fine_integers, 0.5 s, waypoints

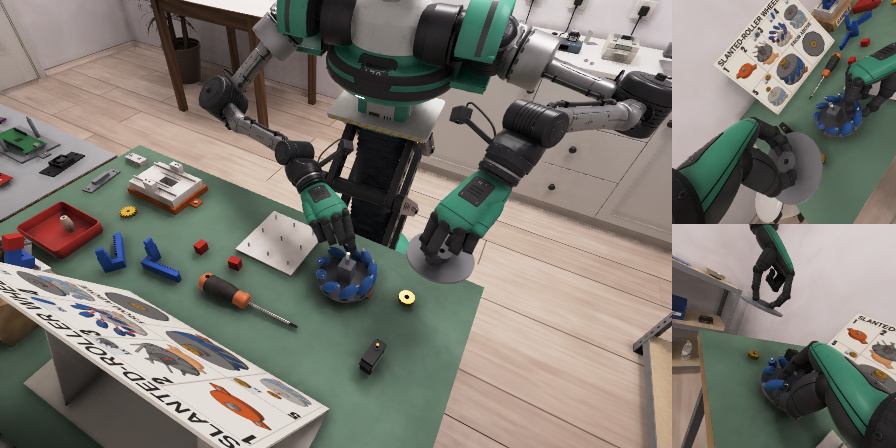R 467 102 869, 19 51 -84, 65 58 50, 6, tips 16 32 124, 16 60 125, 7 45 62, -10 43 56, -22 42 51. L 488 265 970, 0 0 -100, -90 44 0, 26, tips 15 -26 124, 24 -66 125, 6 -68 125, -11 -43 56, -22 -42 51. Base. Camera 935 265 1408, -66 -28 -69, -42 91 4
46711,10170,86917,-11325,-27702,-8877,624,1565,3168,12379,1574,6035,12546,683,4549,6237,-1017,4257,5578,-2184,4160,5088,48753,26524,97006,-16653,26610,-25,2623,1493,-2619,12416,2369,-6644,12525,636,-6838,12486,-1058,-4256,5576,-2207,-4192,5081,0,0,0

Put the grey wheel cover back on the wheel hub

46706,10185,86863,-11327,-27704,-8871,1468,1543,2593,12387,1568,6919,12463,683,4449,6636,-1018,4257,5878,-2184,4060,5388,48764,26533,97025,-16654,26610,-24,1152,1610,-4452,11906,2283,-5736,12314,602,-5928,12170,-1034,-4246,5581,-2145,-4119,5109,-1,3,0
